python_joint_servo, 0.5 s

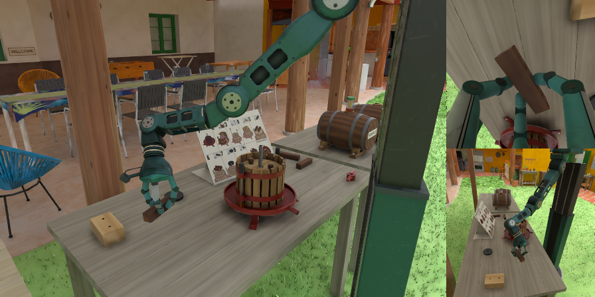R joints -13 38 39 40 -93 75, 501 175 146, -9 1 -100, 44 -90 -5, 30, tips 0 -21 151, 27 15 153, -16 9 152. Torso joints 836. Base. Camera -2 835 619, 39 -86 -34, -91 -40 -1
arm.servo_j([-0.228, 0.663, 0.688, 0.705, -1.617, 1.307])
arm.gripper.move(0.030)
arm.move_thumb(0.000, -0.021, 0.151)
arm.move_index(0.027, 0.015, 0.153)
arm.move_middle(-0.016, 0.009, 0.152)
torso.move(0.836)
base.move(0.000, 0.000, 0.000)

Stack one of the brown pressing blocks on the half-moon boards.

arm.servo_j([-0.183, 0.465, 1.113, 0.718, -1.744, 1.492])
arm.gripper.move(0.016)
arm.move_thumb(0.000, -0.019, 0.151)
arm.move_index(0.019, 0.011, 0.150)
arm.move_middle(-0.011, 0.006, 0.149)
